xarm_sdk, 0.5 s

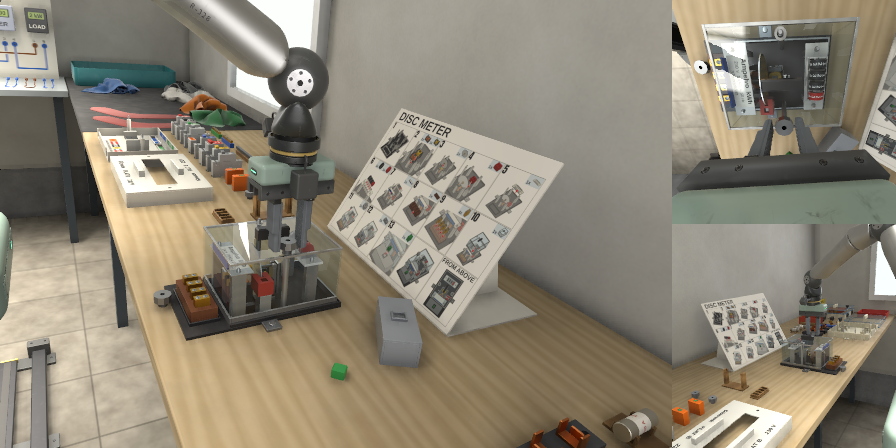R 504 -263 123, 0 0 -100, 100 5 0, 31. Base. Camera 229 -834 414, 49 79 -38, 87 -49 10
arm.set_servo_cartesian([504.2, -263.3, 123.2, 180.0, 0.1, 92.7])
arm.set_gripper_position(240)
base.move(0.0, 0.0, 0.0)

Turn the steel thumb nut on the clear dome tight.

arm.set_servo_cartesian([504.2, -263.1, 123.2, 179.9, 0.1, 87.4])
arm.set_gripper_position(109)
base.move(0.0, -0.1, 0.0)
